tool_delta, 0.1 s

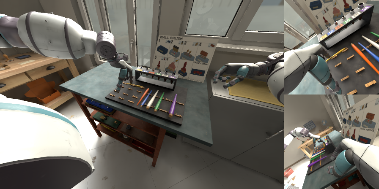R 406 266 411, -71 49 -49, -57 0 82, 13, tips 22 34 153, 23 81 155, 8 55 93. L -106 340 501, -9 98 -20, -42 -21 -88, 86, tips 22 14 152, 22 -130 153, 9 -54 93. Camera 388, 0 64 77, 100 0 0

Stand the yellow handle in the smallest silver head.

R500500500500500500499i500500500m500500500 L500500500500500500501t500500500i500500500m500500499
